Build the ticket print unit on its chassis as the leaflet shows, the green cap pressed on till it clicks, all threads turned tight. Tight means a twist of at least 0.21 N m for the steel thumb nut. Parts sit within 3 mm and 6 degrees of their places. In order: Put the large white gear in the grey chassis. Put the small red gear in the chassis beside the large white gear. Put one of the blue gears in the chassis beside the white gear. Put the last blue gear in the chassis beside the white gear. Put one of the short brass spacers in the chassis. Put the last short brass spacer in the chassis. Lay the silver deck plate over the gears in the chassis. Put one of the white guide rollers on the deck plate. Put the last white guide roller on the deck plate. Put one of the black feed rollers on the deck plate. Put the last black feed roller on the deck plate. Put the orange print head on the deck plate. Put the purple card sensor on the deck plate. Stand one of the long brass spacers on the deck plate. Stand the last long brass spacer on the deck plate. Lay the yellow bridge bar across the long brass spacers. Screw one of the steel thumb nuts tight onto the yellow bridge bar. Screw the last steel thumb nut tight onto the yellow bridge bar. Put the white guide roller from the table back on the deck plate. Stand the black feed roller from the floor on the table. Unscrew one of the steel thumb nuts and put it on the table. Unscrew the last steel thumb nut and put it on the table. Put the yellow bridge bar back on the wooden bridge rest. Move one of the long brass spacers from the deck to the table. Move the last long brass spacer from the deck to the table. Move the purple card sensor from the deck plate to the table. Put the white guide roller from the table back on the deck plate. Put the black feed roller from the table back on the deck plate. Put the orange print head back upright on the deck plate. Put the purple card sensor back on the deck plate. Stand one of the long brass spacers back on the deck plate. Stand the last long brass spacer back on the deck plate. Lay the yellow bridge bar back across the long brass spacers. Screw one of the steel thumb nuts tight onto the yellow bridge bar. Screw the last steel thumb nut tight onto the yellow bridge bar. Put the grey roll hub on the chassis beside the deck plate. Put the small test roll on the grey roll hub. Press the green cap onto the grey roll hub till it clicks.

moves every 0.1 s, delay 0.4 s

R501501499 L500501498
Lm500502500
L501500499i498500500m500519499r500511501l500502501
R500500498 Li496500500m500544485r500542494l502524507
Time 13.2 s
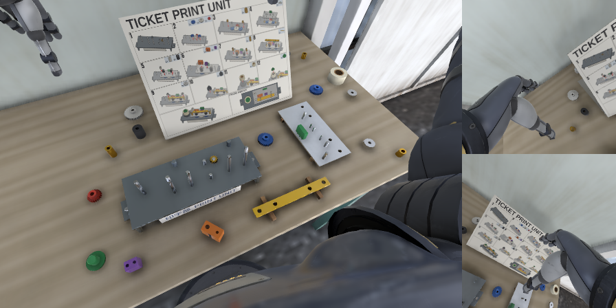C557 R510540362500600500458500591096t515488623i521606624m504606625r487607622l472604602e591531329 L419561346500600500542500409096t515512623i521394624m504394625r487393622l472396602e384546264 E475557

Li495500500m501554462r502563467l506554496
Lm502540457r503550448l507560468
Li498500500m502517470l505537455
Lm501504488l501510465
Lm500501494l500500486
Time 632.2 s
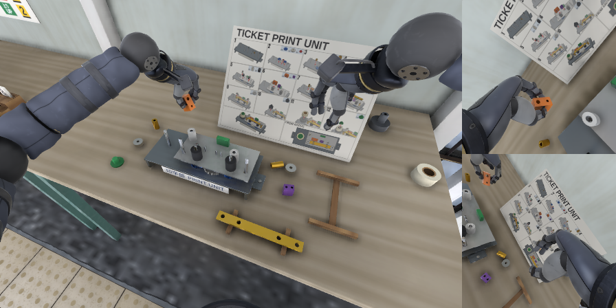C550 R549581344500600500482500598034t515522625i524571626m507571625r490540566l479540559e622534277 L466601385489599510444502417017t515468624i524436625m506436625r490457556l478458551e400571303 E500550

L483504501497485489500
L483504501498486489500
L483503502498486489500
L483504501499485489500
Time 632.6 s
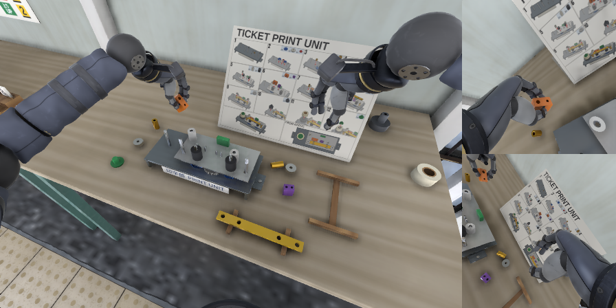C550 R549580344500600500482500598034t515522625i524571626m507571625r490540566l479540559e622533277 L460603386503600501464502407017t515468624i524436625m506436625r490457556l478458551e397572301 E500550

L483504501500485489500
L483505501500485489500
L483504501500485488500
L483505501501485488500
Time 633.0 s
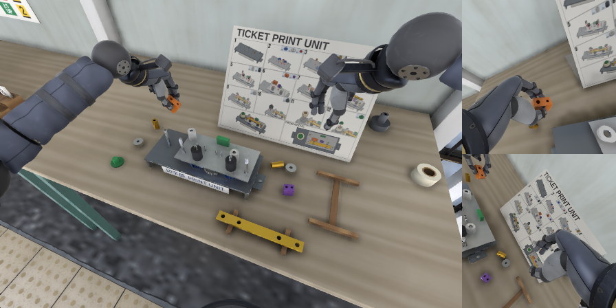C550 R549580344500600500482500598034t515522625i524571626m507571625r490540566l479540559e622533277 L454604388519598500486503401017t515468624i524436625m506436625r490457556l478458551e393575297 E500550

L483505500502485489500
L483505500503485489500
L484504500504486489500
L484505500504486489500t502484495i498508497
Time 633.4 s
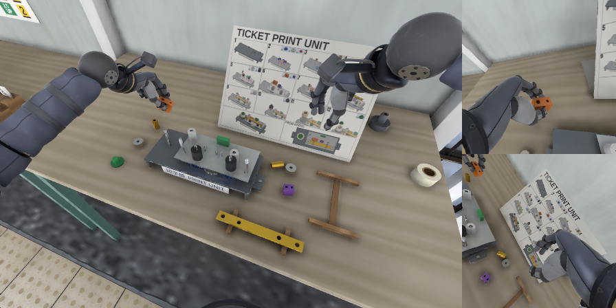C550 R549580344500600500482500598034t515522625i524571626m507571625r490540566l479540559e622533277 L448605389533594505506504400017t515468624i524436625m506436625r490457556l478458551e389578292 E500550

L484505500504485490500e499508494
L484506500505485490500
L484506500506485490500
L484507499506485490500
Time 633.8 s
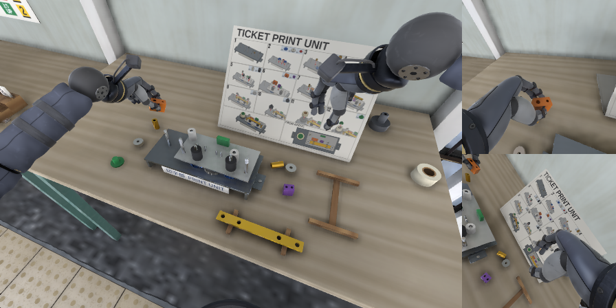C550 R549581344500600500482500598034t515522625i524571626m507571625r490540566l479540559e622533277 L442607390546587518528505404017t515468624i524436625m506436625r490457556l478458551e385583286 E500550

L484507500506485490500
L482509500507485491500
L480512501508485492500
L478518502507488493500
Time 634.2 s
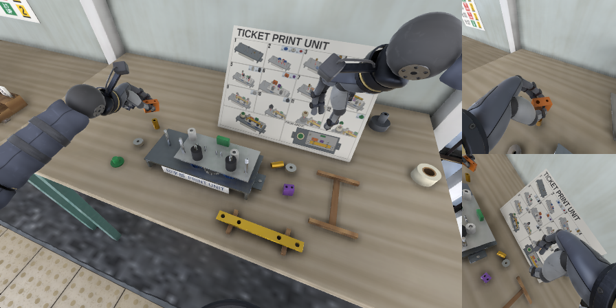C550 R549580344500600500482500598034t515522625i524571626m507571625r490540566l479540559e622533277 L435609391553576537552506415017t515468624i523436625m506437625r490457556l478458551e383587280 E500550

L478523502505491495500
L484523501503494497500
L492520500
L497512499
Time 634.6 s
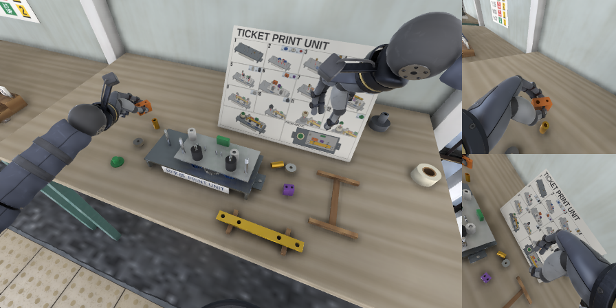C550 R549580344500600500482500598034t515522625i524571626m507571625r490540566l479540559e622533277 L427613393552565556570506428017t515468624i523436625m506437625r490457556l478458551e383594274 E500550

hold
hold
L499504499499500501500e504498509
L499509499498500501500
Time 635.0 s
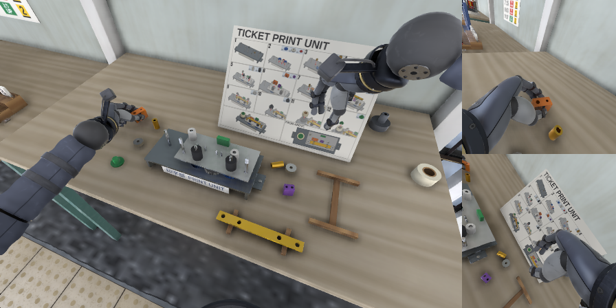C550 R549580344500600500482500598034t515522625i524571626m507571625r490540566l479540559e622533277 L422621394550561561575506434017t515468624i523436625m506437625r490457556l478458551e385600271 E500550

L498509499
L499508499
L499505499
hold
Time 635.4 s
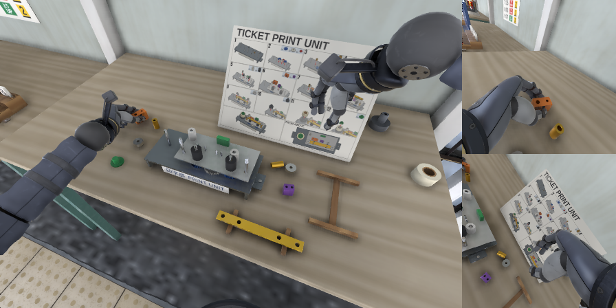C550 R549580344500600500482500598034t515522625i524571626m507571625r490540566l479540559e622533277 L422622394550562561574506433017t515468624i523436625m506437625r490457556l478458551e385600271 E500550

hold
Lt501488497i500506498m500507497
Lt500496499i500502499m500502499
Lt500501500i500499500m500499500
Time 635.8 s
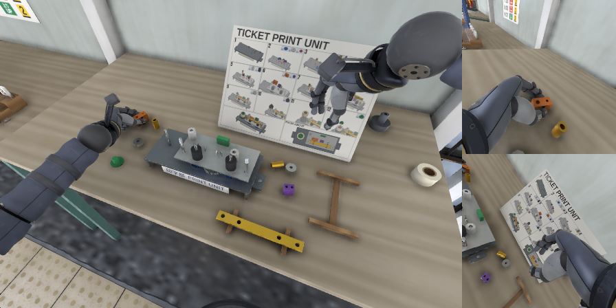C550 R549580344500600500482500598034t515522625i524571626m507571625r490540566l479540559e622533277 L422625394550562560574505433017t515468624i523436625m506437625r490457556l478458551e386600271 E500550

Lt500502500i499498500m500498500
Lt500503500i500497500m500497500
Lt500504500i500496500m500496500
Lt500507500i500494500m500494500r500502503l501502504
Li500496501r500501503l500501503
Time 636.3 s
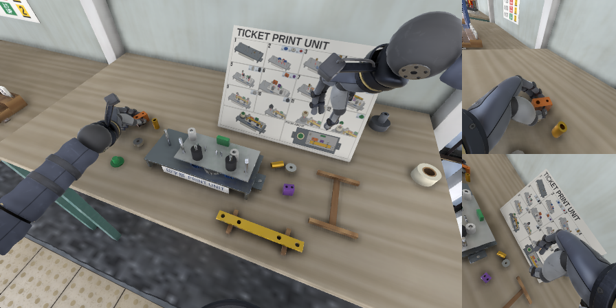C550 R549580344500600500482500598034t515522625i524571626m507571625r490540566l479540559e622533277 L422625394549562560574505433019t515470624i523435625m506436625r490457556l478458551e386600271 E500550

Lr500502506l501502506
Lr500501504
Li501500500m501499500l500500503
Lr500500502l500500502
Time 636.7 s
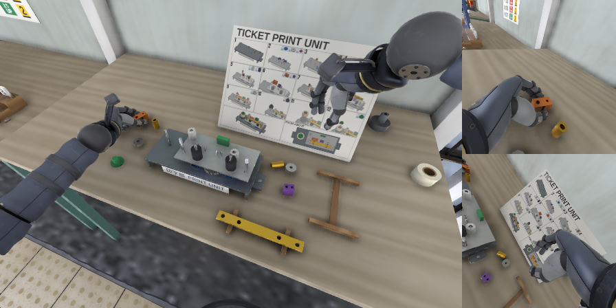C550 R549580344500600500482500598034t515522625i524571626m507571625r490540566l479540559e622533277 L422625394549563560574505433029t515475624i523431625m506431625r490457557l478459552e386600271 E500550

Lr500500502
Lr500500502
Lr500500502l501500501
hold
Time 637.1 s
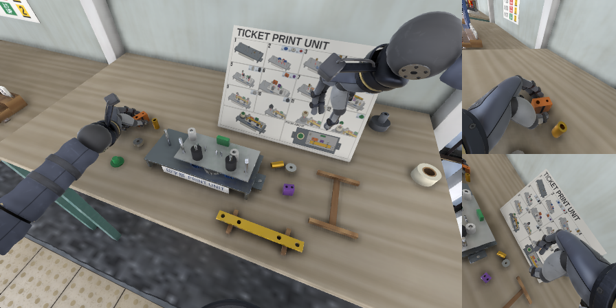C550 R549580344500600500482500598034t515522625i524571626m507571625r490540566l479540559e622533277 L422625394549563560574505433035t515478624i524428626m506428625r490459563l478461558e386600271 E500550

hold
L499491498t500508500i500492500m500492500
L499482498499501500500t500514500i500486500m500486500r500501501
L498480500498505502500
L499485500496510504500
L498491501494513505500
L498496501494516506500
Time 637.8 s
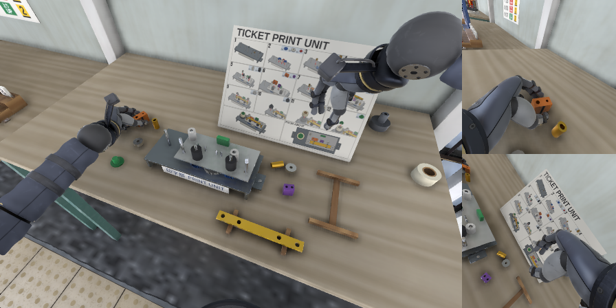C550 R549580344500600500482500598034t515522625i524571626m507571625r490540566l479540559e622533277 L422624394549563560574505433039t515480624i524426626m507426626r490459565l479461559e385600271 E500550

L498498501494517507500
L498498500495516508500
L499498500495516508500
L499498501495516508500
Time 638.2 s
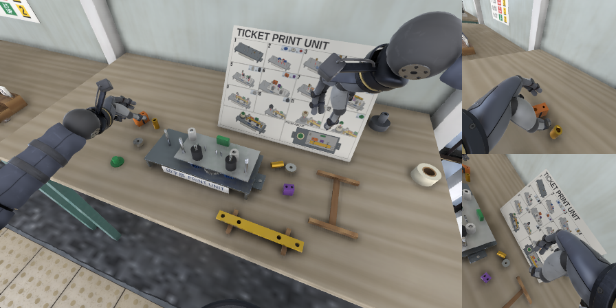C550 R549580344500600500482500598034t515522625i524571626m507571625r490540566l479540559e622533277 L422617394553568550565505425063t515492624i524415626m507414625r490460566l479461559e381592274 E500550

L500498501496517508500
L500499500497517508500
L500499500497516509500
L500498501498516509500e514490521
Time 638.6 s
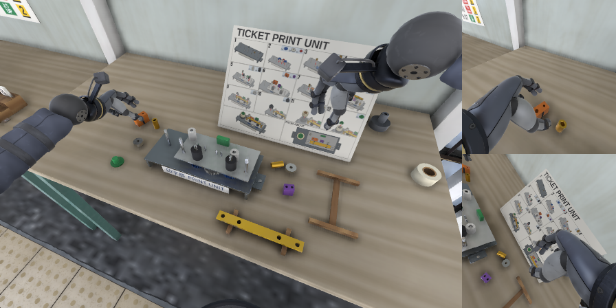C550 R549580344500600500482500598034t515522625i524571626m507571625r490540566l479540559e622533277 L422617394555577534548504412063t515492624i524415626m507414625r490460566l479461559e379584278 E500550

L501498501499517509500
L501499500499517509500
L501499500499516509500
L501499501500516510500
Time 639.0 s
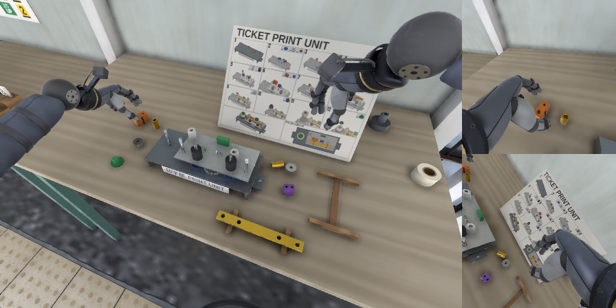C550 R549580344500600500482500598034t515522625i524571626m507571625r490540566l479540559e622533277 L422616394551585516525503403063t515492624i524414626m507414625r490460566l479461559e381580283 E500550

L501500500501516510500
L501500500501516509500
L501500500502516509500
L501501500502516509500
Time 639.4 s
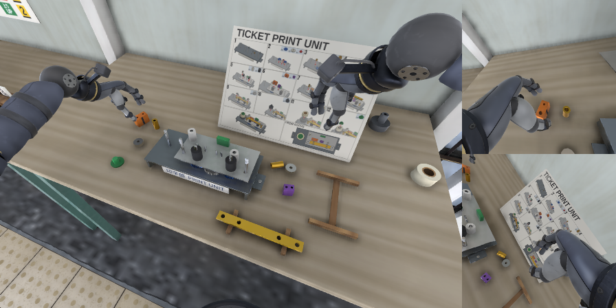C550 R549581344500600500482500598034t515522625i524571626m507571625r490540566l479540559e622533277 L422615394540592501497502400063t515492624i524414626m507414625r490460566l479461559e385577289 E500550

L501502499503516509500
L501502499504516509500
L501502498504516508500
L500501498504516508500
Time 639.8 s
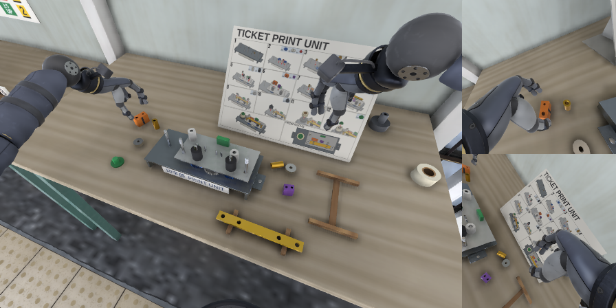C550 R549581344500600500482500598034t515522625i524571626m507571625r490540566l479540559e622533277 L423615395526596494473502404063t515492624i524414626m507414625r490460566l479461559e390575294 E500550

L500502498504515507500
L501503498504514506500
L500504497504510505500
L499504498503506503500
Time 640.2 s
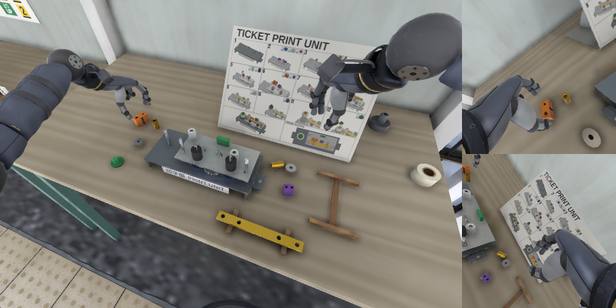C550 R549581344500600500482500598034t515522625i524571626m507571625r490540566l479540559e622533277 L423616395512599495451501413063t515492624i524414626m507414625r490460566l479461559e393573297 E500550

L499503498501503501500
hold
hold
L499506497t500494500i500503500m500504500
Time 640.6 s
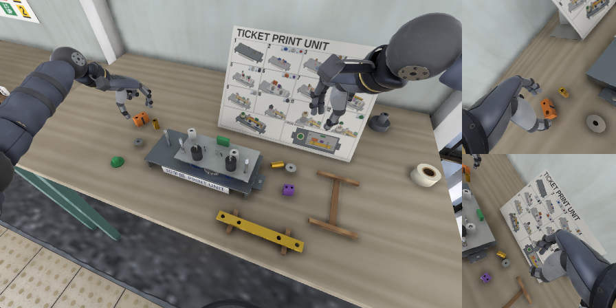C550 R549581344500600500482500598034t515522625i524571626m507571625r490540566l479540559e622533277 L423617395501600499434500425063t515492624i524414626m507414625r490460566l479461559e395573299 E500550

L498512495t500493500i500504500m500505500
L498515495500499500500i500504500m500505500
L498512497t500496500i500505500m500505500
L499507498t500496500i500505500m500505500
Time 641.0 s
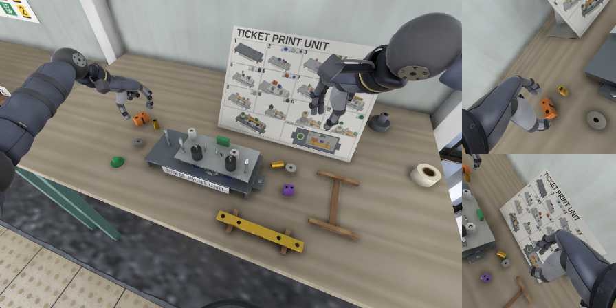C550 R549581344500600500482500598034t515522625i524571626m507571625r490540566l479540559e622533277 L423617395500600500432500427063t515492624i524414626m507414625r490460566l479461559e395573299 E500550

Li500505500m500505500
Lt500496500i500506500m500505500
Lt500496500i500506500m500505500
Lt500501500i500506500m500506500
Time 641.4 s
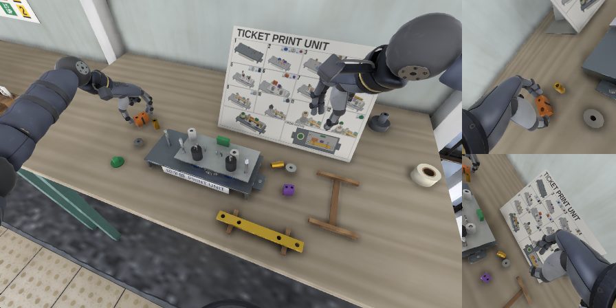C550 R549581344500600500482500598034t515522625i524571626m507571625r490540566l479540559e622533277 L423622394500600500433500426051t515485624i524419626m507420626r490460566l479461559e395576298 E500550

Lt501496499i499502499m500502499r500500499
Lt501488498i499504499m499503498r500500497l500500498
Lt502480496i499506498m499505497
L499499499i499508499m500507498r500500497l501500497
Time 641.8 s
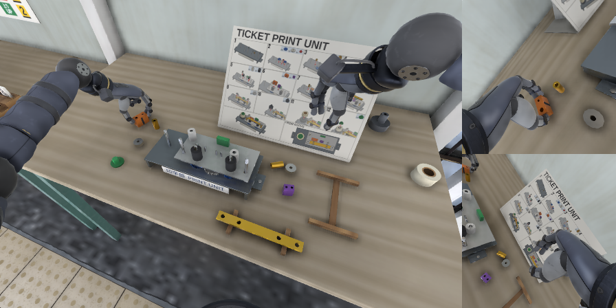C550 R549581344500600500482500598034t515522625i524571626m507571625r490540566l479540559e622533277 L423623394500600500433500426042t515482624i524426626m507425626r490460566l479461559e395576298 E500550

L500491498t501483497i499510498m500509498r500500497
L502480497501501500500r500500497l501500498e503489506
L509469491501504500500r500500497l500500498e499485505
L516463484500508500500m500508498r500500497l500500498
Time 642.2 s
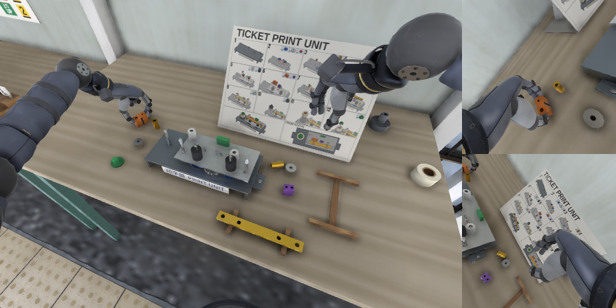C550 R549581344500600500482500598034t515522625i524571626m507571625r490540566l479540559e622533277 L423623394500600500433500426040t515481624i524426625m506426625r490460564l479461558e395576298 E500550

L522467480500513500500
L525476479500517500500r500499498l500499498
L526483478500519500500
L525486478499519499500
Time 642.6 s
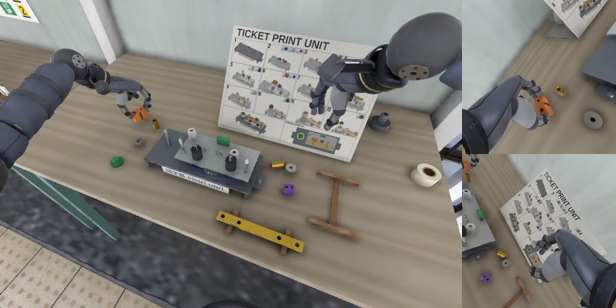C550 R549581344500600500482500598034t515522625i524571626m507571625r490540566l479540559e622533277 L424615393500600500431500428039t515481624i524427625m506427625r490460561l479461555e393572297 E500550

L525487478499519499500r499499498l500499499
L526488478500519500500
L526488478500519500500
L525488478500519500500r500498499l500499499
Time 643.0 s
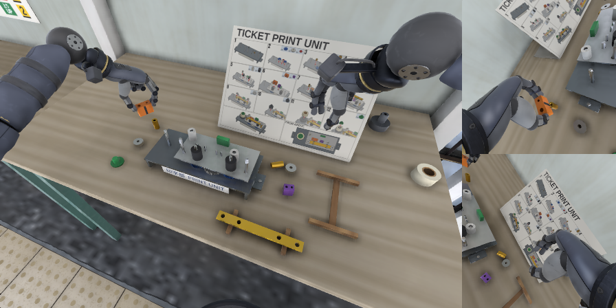C550 R549580344500600500482500598034t515522625i524571626m507571625r490540566l479540559e622533277 L433604386499600501418500442039t515481624i524427625m507427625r491460558l479460553e391570297 E500550

L525488478499519499500
L525488479499519499500e519493514
L525488479500518500500e519492514
L526488478500518500500e521494514
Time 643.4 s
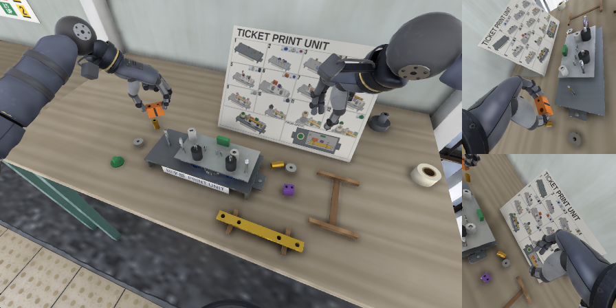C550 R549580344500600500482500598034t515522625i524571626m507571625r490540566l479540559e622533277 L446598376500600501404500471039t515481624i524427625m507427625r490459557l478459552e393569299 E500550

L526488477499519500500e523494514
L526489477500519499500
L529493475500518499500
L532500473500516500500
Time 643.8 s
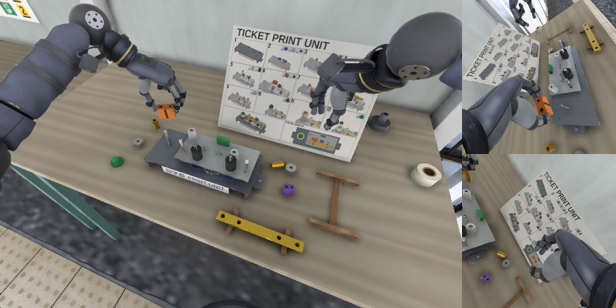C550 R549580344500600500482500598034t515522625i524571626m507571625r490540566l479540559e622533277 L458592368500600500400500498039t515481624i524427625m507427625r490457556l478458551e397567302 E500550

L527514477499511500500
L519526483499505500500
L509528490
L502522496
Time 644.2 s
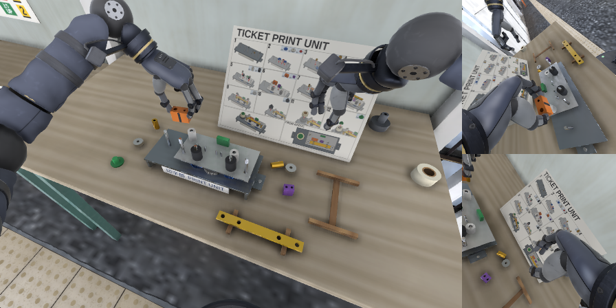C550 R549581344500600500482500598034t515522625i524571626m507571625r490540566l479540559e622533277 L470588358500600500403500526039t515481624i524427625m507427625r490457556l478458551e402566305 E500550

L498512498
hold
hold
L499500499
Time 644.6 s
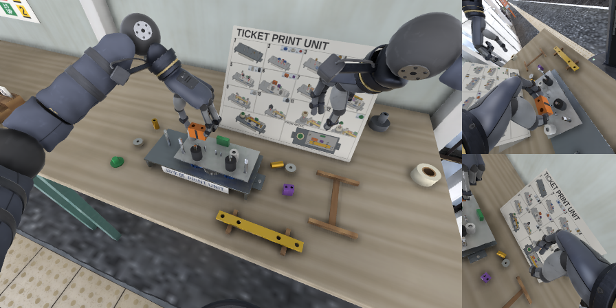C550 R549581344500600500482500598034t515522625i524571626m507571625r490540566l479540559e622533277 L479595351500600499407500536039t515481624i524427625m507427625r490457556l478458551e405572306 E500550

L499501499
L499504499501501500500t500482497i500509499
L499506499501502500500
L499508498
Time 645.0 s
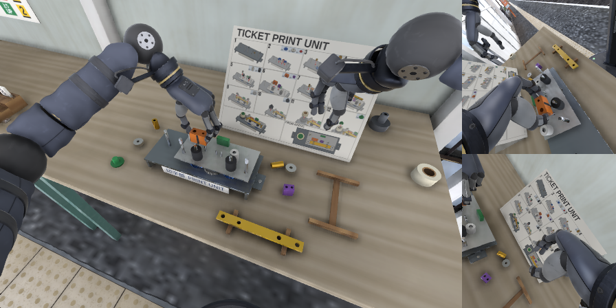C550 R549580344500600500482500598034t515522625i524571626m507571625r490540566l479540559e622533277 L479599351500600499407500535039t515481624i524427625m507427625r490457556l478458551e405573305 E500550

L499508498
L498507499
L498506499501500500500
L499506499
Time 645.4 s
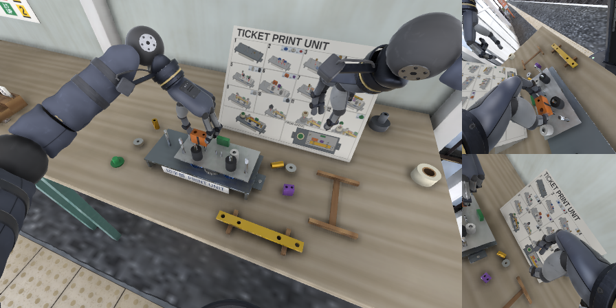C550 R549580344500600500482500598034t515522625i524571626m507571625r490540566l479540559e622533277 L479600351500600500407500537039t514481624i524427626m507427625r490457556l478458551e406574305 E500550

L499507498e508498505
L499510498t503482496m499508498
L498511499
L498510500
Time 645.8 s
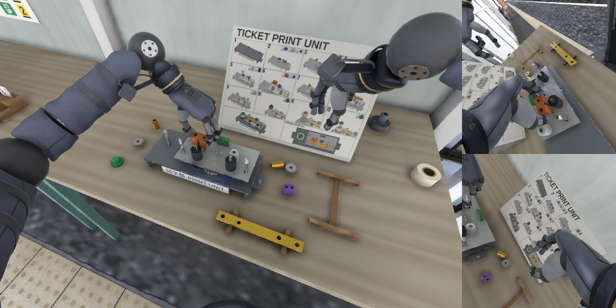C550 R549580344500600500482500598034t515522625i524571626m507571625r490540566l479540559e622533277 L479603351500600501407499537039t513481624i525427626m507427625r490457556l478458551e406575305 E500550

L498507499
L499505498
hold
L499501499
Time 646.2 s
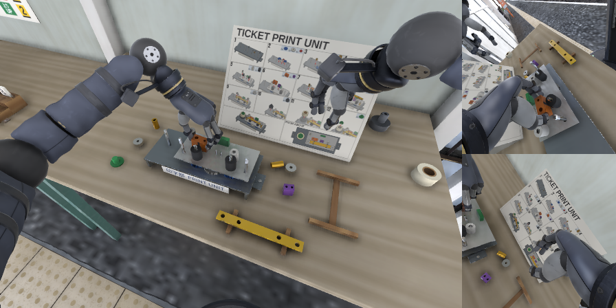C550 R549580344500600500482500598034t515522625i524571626m507571625r490540566l479540559e622533277 L479606351500600501407499537039t514481624i525427626m506426625r490457556l478458551e405575304 E500550

hold
Lt501487497i499507498m500506498
Lt500496500i499502500m500502500
L499500499t500501500i500499500m500499500
Lt500502500i500498500m500498500
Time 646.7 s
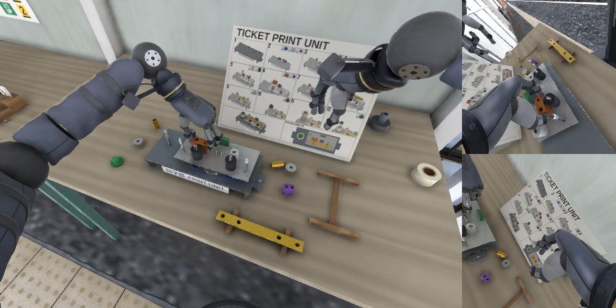C550 R549580344500600500482500598034t515522625i524571626m507571625r490540566l479540559e622533277 L479608351500600501407499537039t515480624i525427626m506426625r490457556l478458551e405576304 E500550

Lt500503500i500497500m500497500
Lt500504500i500496500m500496500
Lt500504500i500494500m500495500r500500503l500502504
Li500496500r500501504l500501503
Lr500502507l501502505
